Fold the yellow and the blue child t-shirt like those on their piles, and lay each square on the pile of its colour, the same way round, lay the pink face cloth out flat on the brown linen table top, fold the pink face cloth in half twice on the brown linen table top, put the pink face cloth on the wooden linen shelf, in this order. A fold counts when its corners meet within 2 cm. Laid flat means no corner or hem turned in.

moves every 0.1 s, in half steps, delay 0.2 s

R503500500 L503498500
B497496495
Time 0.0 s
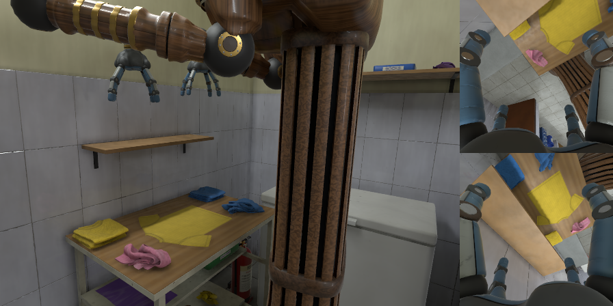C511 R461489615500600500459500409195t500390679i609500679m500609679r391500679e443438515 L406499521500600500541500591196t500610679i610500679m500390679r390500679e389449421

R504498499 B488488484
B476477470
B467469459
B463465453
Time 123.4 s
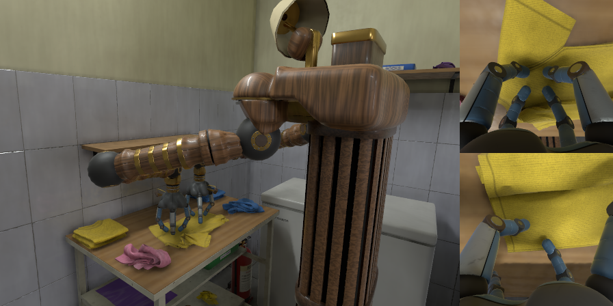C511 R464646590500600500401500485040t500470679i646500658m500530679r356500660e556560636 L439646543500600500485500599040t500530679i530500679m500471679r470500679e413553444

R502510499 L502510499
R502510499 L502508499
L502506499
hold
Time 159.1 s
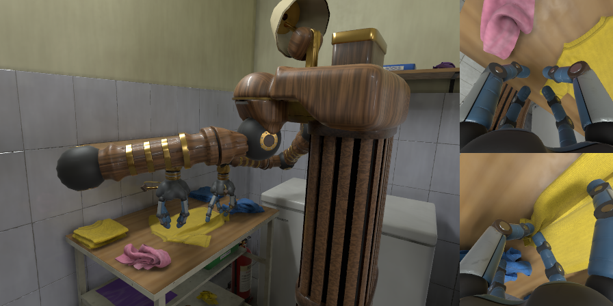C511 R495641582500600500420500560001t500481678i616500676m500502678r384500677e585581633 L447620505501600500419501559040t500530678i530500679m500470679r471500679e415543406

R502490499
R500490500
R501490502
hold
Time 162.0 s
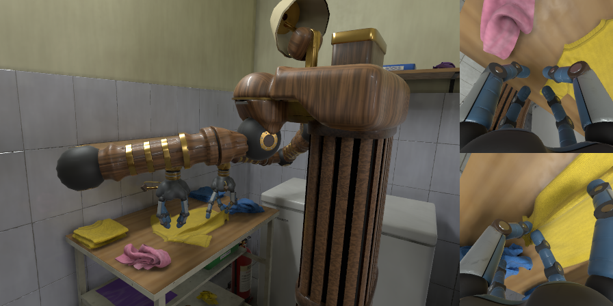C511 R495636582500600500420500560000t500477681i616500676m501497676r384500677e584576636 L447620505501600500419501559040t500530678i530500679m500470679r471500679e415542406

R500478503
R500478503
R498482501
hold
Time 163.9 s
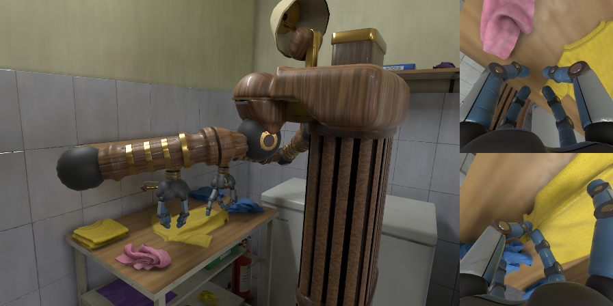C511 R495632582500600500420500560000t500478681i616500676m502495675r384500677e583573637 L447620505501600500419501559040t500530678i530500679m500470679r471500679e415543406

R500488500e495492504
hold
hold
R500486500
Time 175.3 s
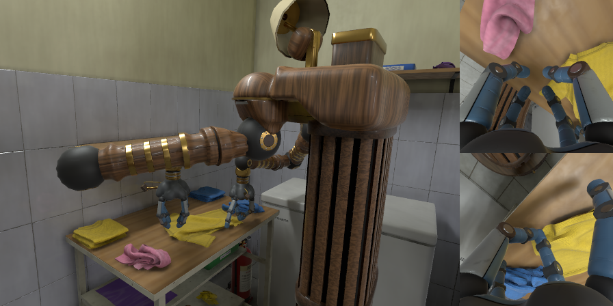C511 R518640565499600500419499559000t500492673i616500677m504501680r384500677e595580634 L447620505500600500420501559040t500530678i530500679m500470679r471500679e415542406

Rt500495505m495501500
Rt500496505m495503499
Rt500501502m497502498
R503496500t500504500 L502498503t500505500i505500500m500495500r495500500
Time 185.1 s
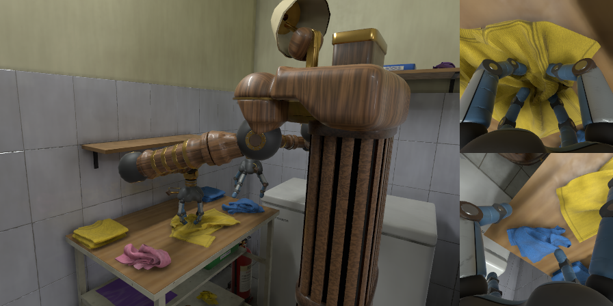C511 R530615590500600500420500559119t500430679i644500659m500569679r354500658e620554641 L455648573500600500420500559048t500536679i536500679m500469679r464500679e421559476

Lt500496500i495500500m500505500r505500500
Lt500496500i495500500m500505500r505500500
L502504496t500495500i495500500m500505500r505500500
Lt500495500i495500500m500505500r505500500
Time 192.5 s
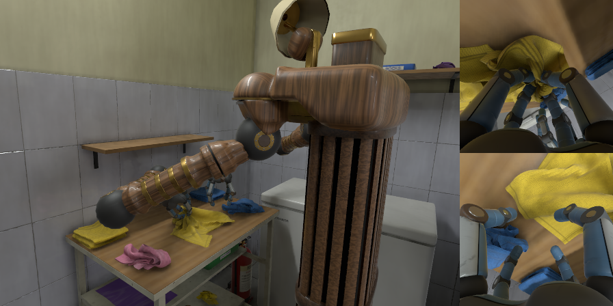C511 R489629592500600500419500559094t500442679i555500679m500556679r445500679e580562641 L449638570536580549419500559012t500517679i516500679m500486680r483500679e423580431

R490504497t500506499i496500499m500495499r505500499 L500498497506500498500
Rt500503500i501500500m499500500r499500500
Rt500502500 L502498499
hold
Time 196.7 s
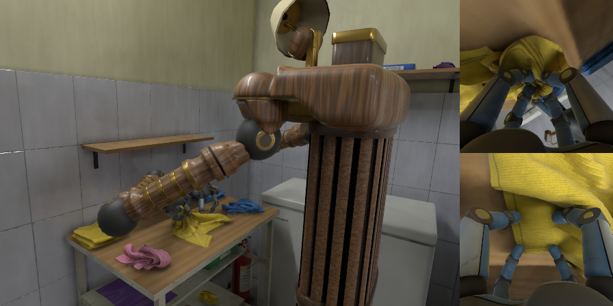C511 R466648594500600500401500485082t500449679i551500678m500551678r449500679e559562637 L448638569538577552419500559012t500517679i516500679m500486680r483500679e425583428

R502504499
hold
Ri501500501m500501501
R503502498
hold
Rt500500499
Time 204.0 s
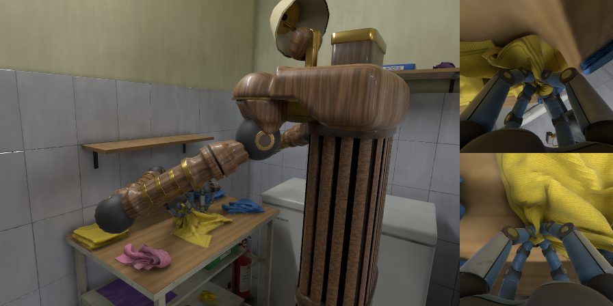C511 R467641593498600497401498485006t500489680i517501680m500515680r483502680e563560638 L450633569536579550419500559012t500517679i516500679m500486680r483500679e423579429

R517460492494500505500e523488510 L517464489495500504500
R519460492494500505500 L520464489495500504500
R522458493494500505500 L523466487494502505500
R525458490492500503500 L526466487492502503500
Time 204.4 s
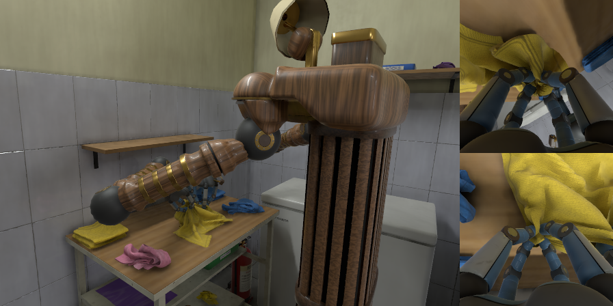C511 R471633592494600493401493485006t500489680i517501680m500515680r483502680e569558640 L453625566534582547419500559012t500517679i516500679m500486680r483500679e420573430

R527460489492500503500 L527466489494500502500
R530462489492500506500 L528468488495500504500
R531462488492500506500 L530468486494502505500
R533464487492500503500e533492507 L531470488494502505500
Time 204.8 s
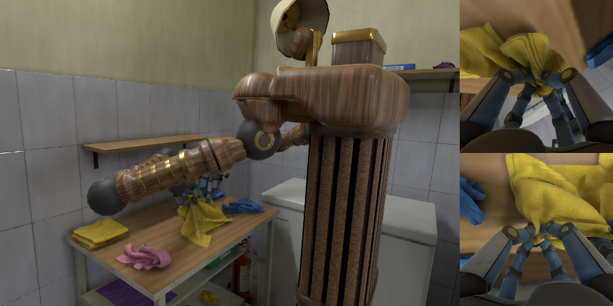C511 R476624590490599488402489486006t500489680i517501680m500515680r483502680e578557642 L459618564532585543419500559012t500517679i516500679m500486680r483500679e417567431

R534468485494500502500 L531472488495500504500
R533470487495500504500 L531476488494500502500
R533474487492498503500 L530478489494500502500
R531476488492498503500 L528480490497500502500
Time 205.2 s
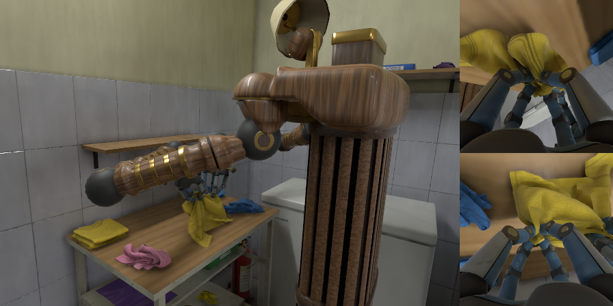C511 R483617587487598484402485486006t500490680i517501680m500515680r483502680e586556644 L465612561529587539419500559012t500517679i516500679m500486680r483500679e415562434

R527480489495500504500 L525484490497500502500
R523484490 L521486491
R513490494497500500500 L511492494498502501500
R505496496
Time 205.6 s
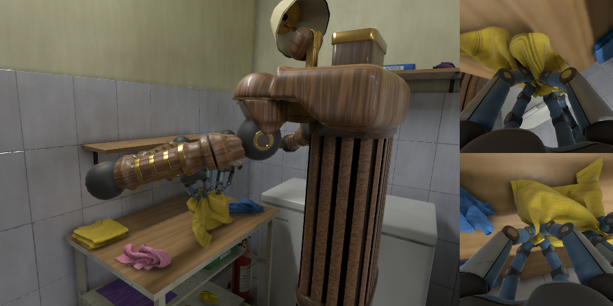C511 R489612585484597480403482487006t500490680i517501680m500515680r483502680e593557644 L471609559527589537419500559012t500517679i516500679m500486680r483500679e414558437

hold
L502498499
hold
hold
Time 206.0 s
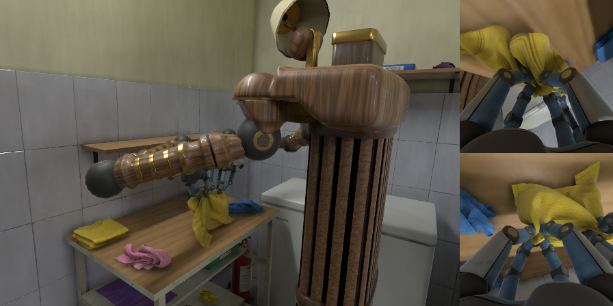C511 R490612584485597479403482487006t500490680i517501680m500515680r483502680e594557643 L471609559527589536420500560012t500517679i516500679m500486680r483500679e414558437

R500486497t500512493i482499490m500483490r516498491 L501486494t500490494i486500492m500516490r514500492
R500478497t500520487i472499482m500473482r527498483 L501478494t500482490i475500485m500527483r525500485
R502484496t500527482i462499473m500463473r537498474 L499484496t500475484i466500476m500536473r534500476
R503494498t500527482 L500494497i466500475m500536473r534499475
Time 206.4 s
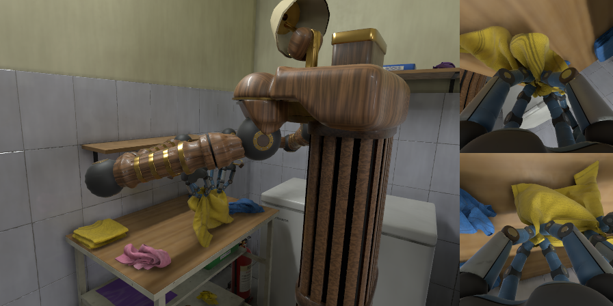C511 R490610584485597479403482487005t500490680i517501680m500515680r483502679e593556644 L471606559527589537420500560011t500517679i516500678m500487679r484501678e413557437

Rm500463473r536498474 Lm500536473
hold
Rt500526482
hold
R500492497 L500494497
R500482497 L499482496e500500500
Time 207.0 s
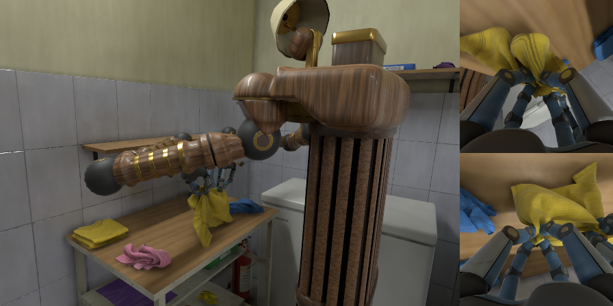C511 R490609584485597479403482487004t500490679i516502679m500514679r484502679e593555644 L471606559527589536420500560009t500516678i515501678m500488679r485501678e413556437

R500480497 L499478496
R502488499
R502496499
L500498497
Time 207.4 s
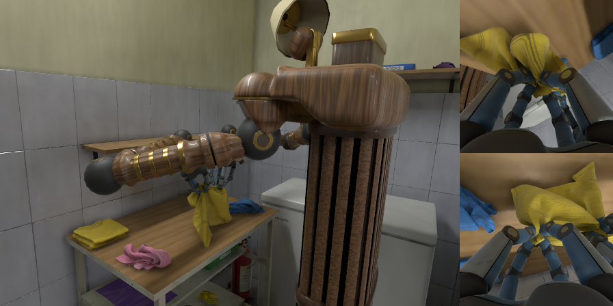C511 R490606584485597479403482487004t500490679i516502679m500514679r484502679e593554644 L471603559527589537420500560009t500516678i515501678m500488679r485501678e413555437

L500498497
hold
hold
R500490497 L499490496
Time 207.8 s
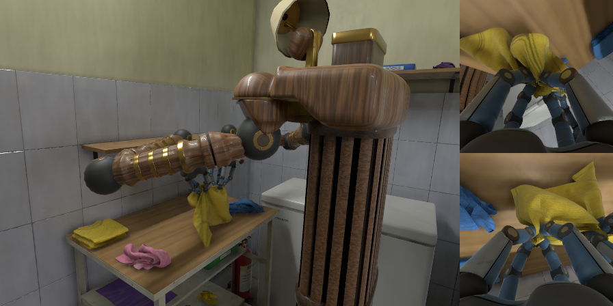C511 R490606584485597479403482487004t500490679i516502679m500514679r484502679e593554644 L471603559527589536420500560009t500516678i515501678m500488679r485501678e413555437

R500478497e494484505 L498478494
R502480499 L499480496
hold
hold
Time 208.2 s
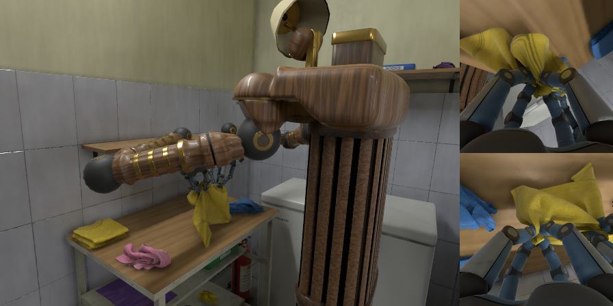C511 R490603584485597479403482487004t500490679i516502679m500514679r484502679e592551645 L470600558527589537420500560009t500516678i515501678m500488679r485501678e413554437

hold
hold
hold
hold
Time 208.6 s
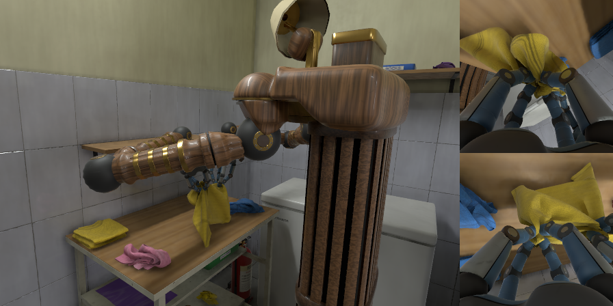C511 R490603584485597479403482487004t500490679i516502679m500514679r484502679e592551645 L470600558527589536420500560009t500516678i515501678m500488679r485501678e413554437

L499496496
hold
L500498497
hold
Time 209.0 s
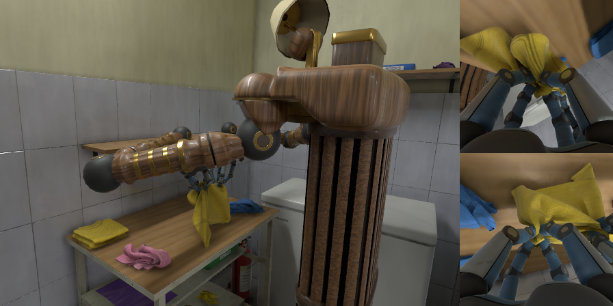C511 R490603584485597479403482487004t500490679i516502679m500514679r484502679e592551645 L470600558527589536420500560009t500516678i515501678m500488679r485501678e413554437

hold
R500490497 L500488497
R500478497 L499478496
R503480498 L498480494
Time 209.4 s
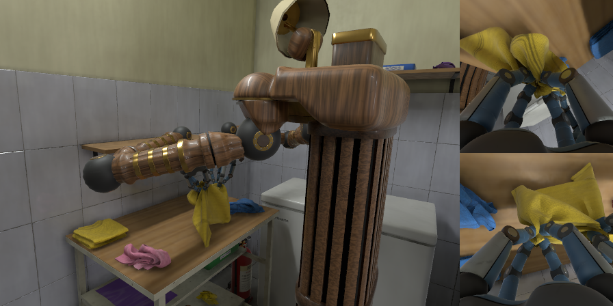C511 R490602584485597479403482487004t500490679i516502679m500514679r484502679e592551645 L470599558527589536420500560009t500516678i515501678m500488679r485501678e413553437

R503490498 L501490494
hold
hold
R499486498 L499486496
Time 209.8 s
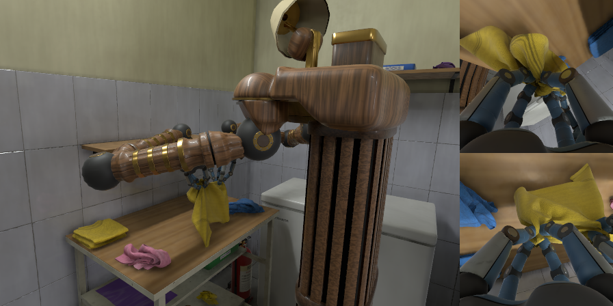C511 R490600584485597479403482487004t500490679i516502679m500514679r484502679e592550645 L470597558527589536420500560009t500516678i515501678m500488679r485501678e412552437

R500476497 L498476494
R502480499 L499480496
hold
R502496499 L500496497
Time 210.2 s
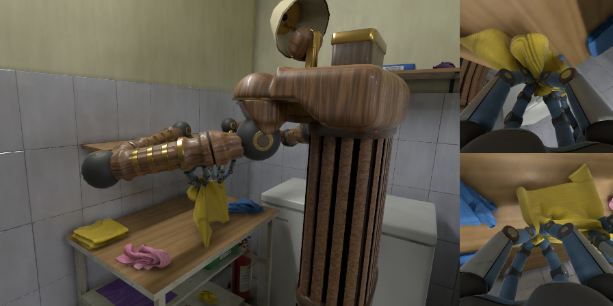C511 R490597584485597479403482487004t500490679i516502679m500514679r484502679e591548646 L470594557527589536420500560009t500516678i515501678m500488679r485501678e412550437

hold
L499496496
R502486499 L498486494
R502474499 L498476494
R502478499 L499480496
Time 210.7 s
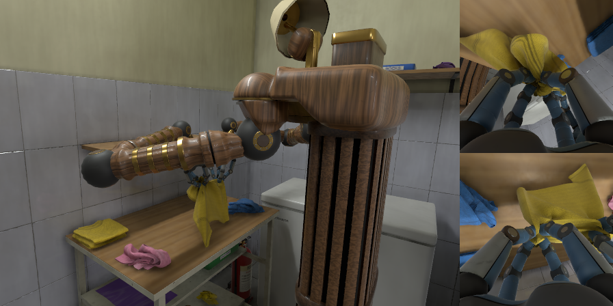C511 R490597584485597479403482487004t500490679i516502679m500514679r484502679e591548646 L469593557527589536420500560009t500516678i515501678m500488679r485500678e412550437

hold
L499494496
hold
hold
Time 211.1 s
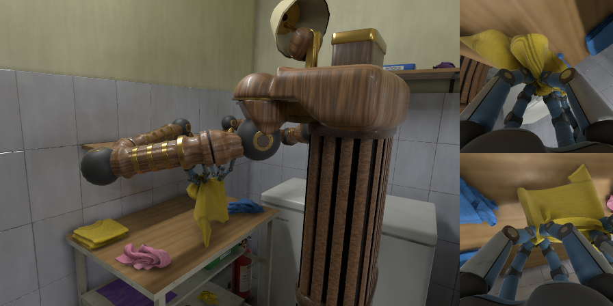C511 R490595584485597479403482487004t500490679i516501679m500514679r484502679e591547646 L469591557527589536420500560009t500516678i515500678m500488679r485500678e412549437

hold
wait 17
R500486497 L499488496
R500480497 L498482494
R502484499i463499473 L498484494
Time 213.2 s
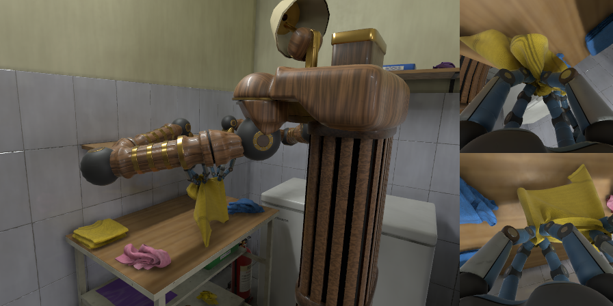C511 R490595584485597479403482487004t500490679i516501679m500514679r484502679e591547646 L469591557527589536420500560009t500516678i515500678m500488679r485500678e411548437

L499492496
hold
hold
R502490499 L499488496
R502486499 L499482496
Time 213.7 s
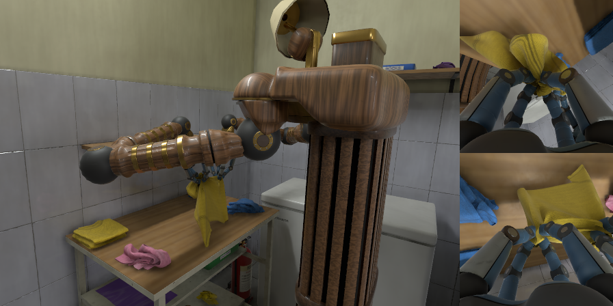C511 R490593584485597479403482487004t500490679i516501679m500514679r484502679e591546646 L469589557527589536420500560009t500516678i515500678m500488679r485500678e411548437

hold
L499490496
hold
hold
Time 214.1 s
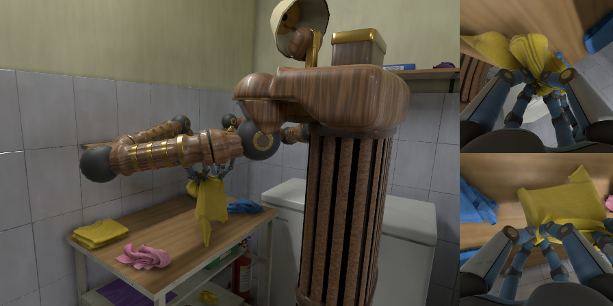C511 R490592584485597479403482487004t500490679i516501679m500514679r484502679e591546646 L469588557527589536420500560009t500516678i515500678m500488679r485500678e411547437

R499488498 L499488496
R499484498 L498482494
R502484499 L498484494
hold
L499492498
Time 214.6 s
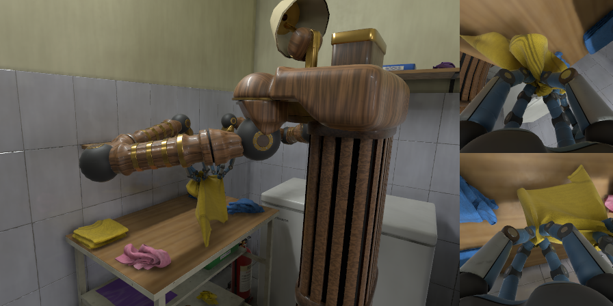C511 R490592584485597479403482487004t500490679i516501679m500514679r484502679e590545646 L469586556527589536420500560009t500516678i515500678m500488679r485500678e411546437

hold
L499492496
R500486500 L498486494
R502482499 L498480494
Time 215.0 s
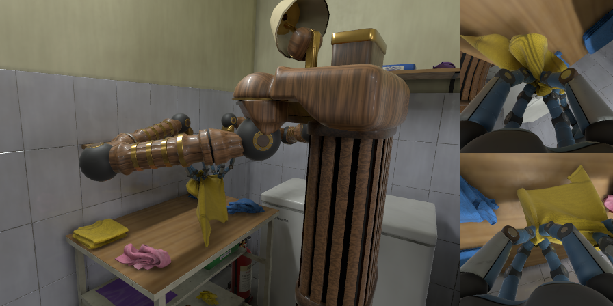C511 R490592584485597479403482487004t500490679i516501679m500514679r484502679e590545646 L469586557527589536420500560009t500516678i515500678m500488679r485500678e411545437

R502484499e500486503 L499482496
Re496488501 Lr533500476
hold
hold
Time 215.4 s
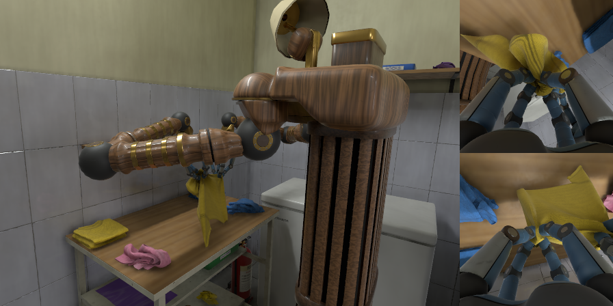C511 R490591584485597479403482486004t500490679i516501679m500514679r484502679e590544646 L469584556527589536420500560009t500516678i515500678m500488679r485500678e411544437

R500482500 L496484495
R500476500 L496478495
R502478499
L496486495
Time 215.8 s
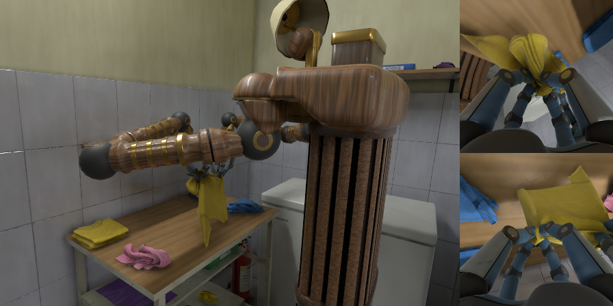C511 R490590584485597479403482486004t500490680i516501679m500514679r484502679e590543646 L469584556527589536420500560009t500516678i515500678m500488679r485500678e411544437

hold
hold
R501484502 L496482495
R501480502 L496476495
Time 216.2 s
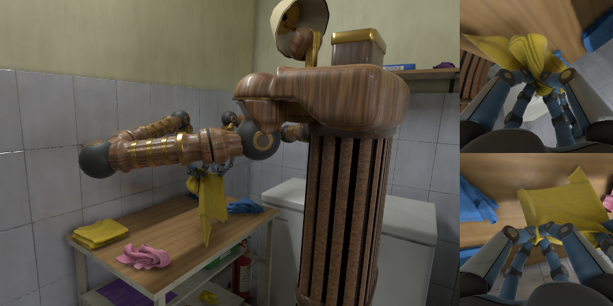C511 R490589584485597479403482486004t500490680i516501679m500514679r484502679e590543646 L469583556527589536420500560009t500516678i515500678m500488679r485500678e411543437

hold
R500484500
hold
hold
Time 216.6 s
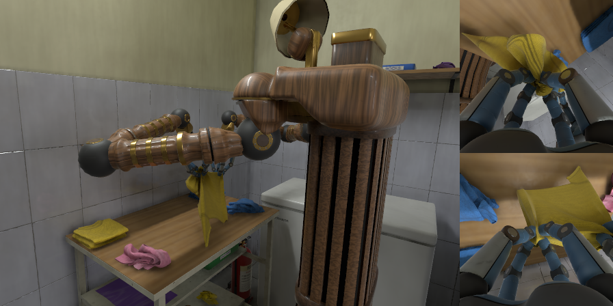C511 R490588584485597479403482486004t500490680i516501679m500514679r484502679e590542647 L469581556527589536420500560008t500515678i515500678m500488679r485500678e410542437

R501478502 L498480494
R501472502 L497476492
L495478494
L496484495
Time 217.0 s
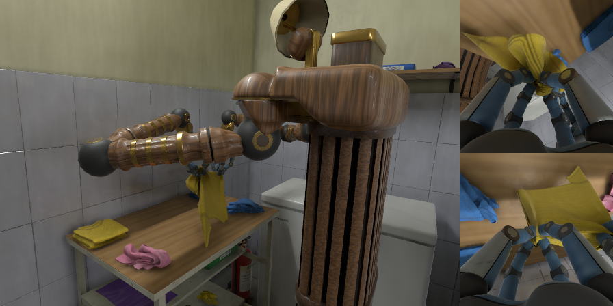C511 R490587584485597479403482486004t500490680i515501679m500513679r484502679e590542647 L469580556527589536420500560008t500515678i515500678m500487679r485500678e410542437

hold
hold
R501482502 L495484497
R501476502 L496480495
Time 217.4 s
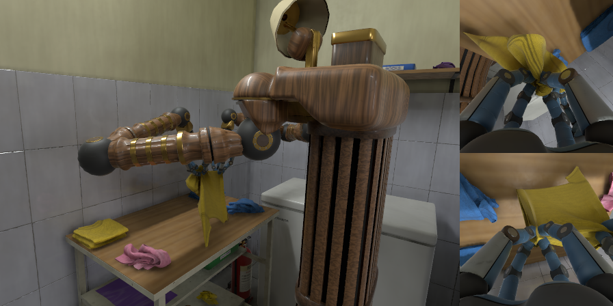C511 R490586584485597479403482486004t500490680i515501679m500513679r484502679e590541647 L469580556527589536420500560008t500515678i515500678m500487679r485500678e410541437

hold
R502486499 L496484495
hold
R501486502
L495484497
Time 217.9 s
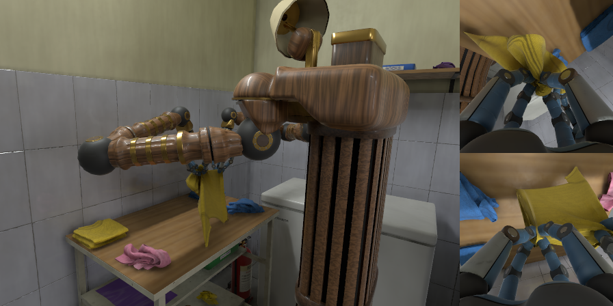C511 R490585584485597479403482487003t500490679i515501679m500513679r484501679e589541647 L469579556527589536420501560008t500515678i515500678m500487679r485500678e410541437

R501480502 L495478497
R501474502 L495474494
L495476494
hold
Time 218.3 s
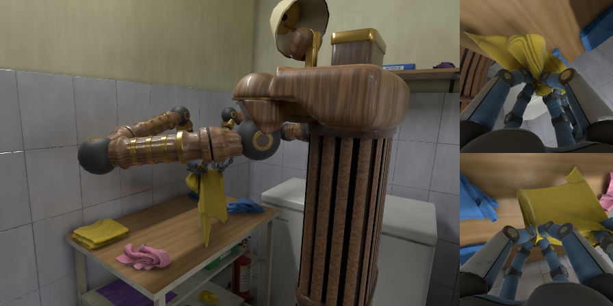C511 R490583584485597479403482486003t500490680i515501679m500513679r484501679e589540647 L469578555527589536420501560009t500514678i515499678m501487680r485499678e410540437

hold
R501484502
hold
hold
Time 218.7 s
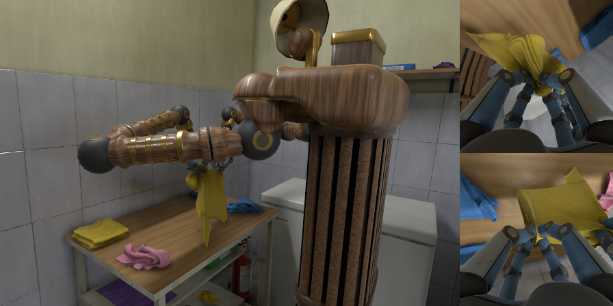C511 R490583584485597479403482487003t500490680i515501679m500513679r484501679e589540647 L469578555527589536420501560008t500514678i515499678m501487680r486499678e410540437

hold
hold
hold
hold
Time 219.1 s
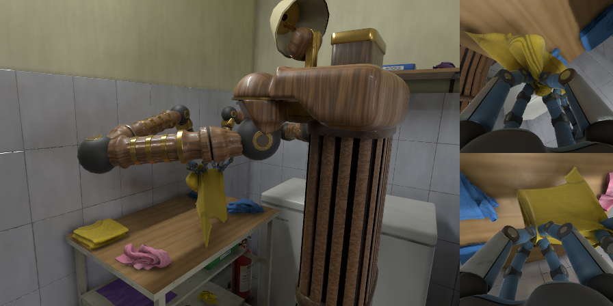C511 R490583584485597479403482487003t500490680i515501679m500513679r484501679e589540647 L469578555527589536420501560008t500514678i515499678m501487680r486499678e410540437

hold
hold
hold
hold
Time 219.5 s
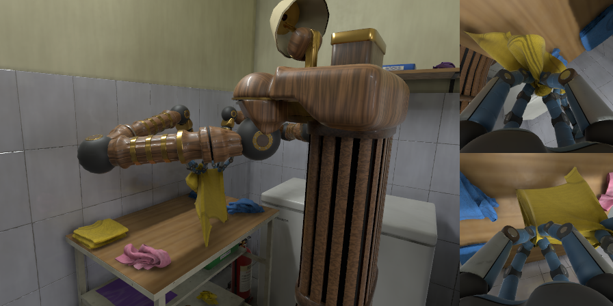C511 R490583584485597479403482487003t500490680i515501679m500513679r484501679e589540647 L469578555527589536420501560008t500514678i515499678m501487680r486499678e410540437

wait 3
R501476502 L496476495
R503468500 L497468492
R503472500 L497472492
Rt500527481
hold
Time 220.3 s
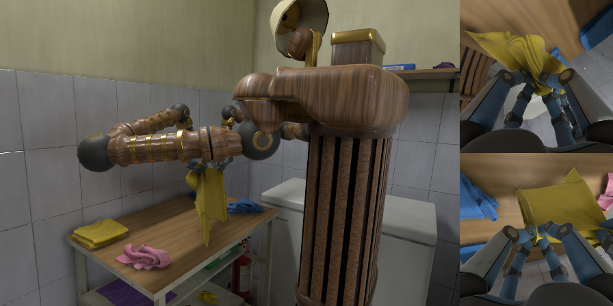C511 R490581583485597479403482487003t500490680i515500679m500513679r484501679e589539647 L469575555527589536420501560007t500514678i515499678m500487679r486499677e410538437

hold
R500480503 L496476495
L498470494
L498474494
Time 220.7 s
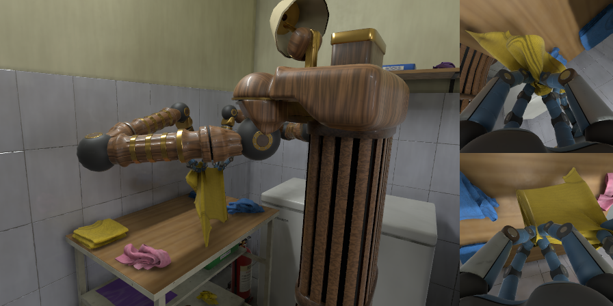C511 R490581583485597479403482487003t500490680i515500679m500513679r484501679e589539647 L468574555527589536420501560007t500514678i515499678m500487679r486499677e410538437

R502480503 Li467501476
hold
hold
R501476502 L495476494
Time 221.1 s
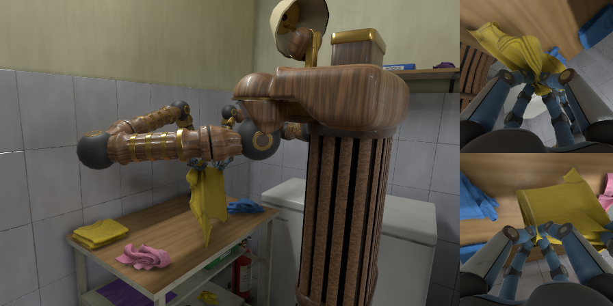C511 R490581583485597479403482487003t500490680i515500679m500513679r484501679e589539647 L469573555527589536420500560007t500514677i514499678m500488679r486499677e410537437

R501472502 L497468492
L497472492
R502476503
hold
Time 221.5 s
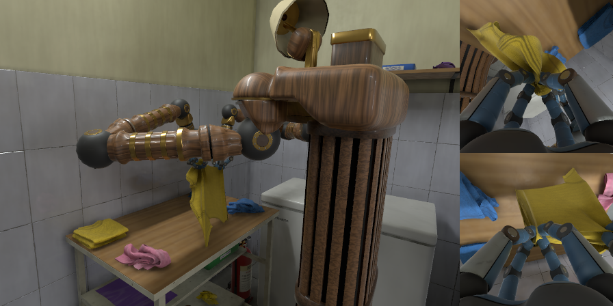C511 R490580583485597479403482487003t500490680i515500679m500512679r484500679e589538647 L469571554527589536420501560006t500513677i514499677m500488679r486499677e410536437

hold
R501480502 L495484497
R503472500 L495482497
R503476500
